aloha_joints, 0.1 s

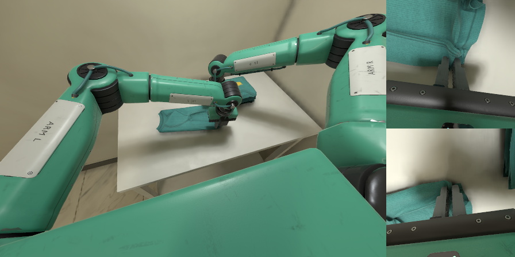R joints 104 45 -122 101 -78 70 61, 565 -266 17, -11 2 -99, -21 -98 1, 7. L joints 90 -16 -103 83 -95 76 -92, 446 -241 16, 12 -2 -99, -21 -98 0, 8. Torso joints 531. Camera 122 -23 531, 54 -16 -82, -29 -96 0
[1.578, -0.271, -1.805, 1.448, -1.663, 1.333, -1.605, 0.07, 1.814, 0.787, -2.135, 1.755, -1.360, 1.219, 1.068, 0.06, 0.531]

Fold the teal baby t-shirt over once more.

[1.577, -0.251, -1.799, 1.463, -1.657, 1.328, -1.603, 0.06, 1.816, 0.776, -2.132, 1.753, -1.357, 1.225, 1.069, 0.06, 0.531]
